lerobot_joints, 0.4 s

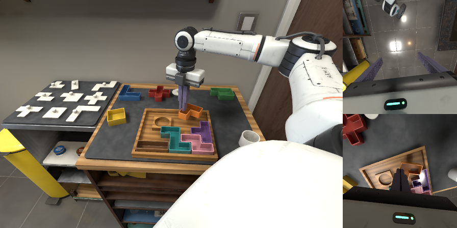R joints 105 76 -104 92 94 -91 -86, 436 -472 90, 0 0 -100, -98 -21 0, 2. L joints 11 112 -12 122 -72 79 -111, 323 417 127, 0 0 -100, -68 73 0, 128. Torso joints 361. Base. Head -48 40. Camera 127 -63 479, 52 -57 -64, -74 -67 0
{"right_j1.pos": 105.1, "right_j2.pos": 75.8, "right_j3.pos": -104.1, "right_j4.pos": 92.5, "right_j5.pos": 93.8, "right_j6.pos": -90.6, "right_j7.pos": -85.8, "right_grip.pos": 2, "left_j1.pos": 11.0, "left_j2.pos": 111.7, "left_j3.pos": -11.8, "left_j4.pos": 122.3, "left_j5.pos": -71.8, "left_j6.pos": 78.6, "left_j7.pos": -110.7, "left_grip.pos": 100, "t1.pos": 360.6, "forward.pos": 0.0, "left.pos": 0.0, "turn_left.pos": 0.0, "pan.pos": -47.7, "tilt.pos": 39.9}

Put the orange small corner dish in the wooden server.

{"right_j1.pos": 101.3, "right_j2.pos": 68.9, "right_j3.pos": -102.6, "right_j4.pos": 87.1, "right_j5.pos": 94.2, "right_j6.pos": -87.9, "right_j7.pos": -109.3, "right_grip.pos": 0, "left_j1.pos": 11.1, "left_j2.pos": 111.8, "left_j3.pos": -12.0, "left_j4.pos": 122.4, "left_j5.pos": -71.7, "left_j6.pos": 78.5, "left_j7.pos": -110.7, "left_grip.pos": 100, "t1.pos": 360.6, "forward.pos": 0.0, "left.pos": 0.0, "turn_left.pos": 0.0, "pan.pos": -47.5, "tilt.pos": 39.9}
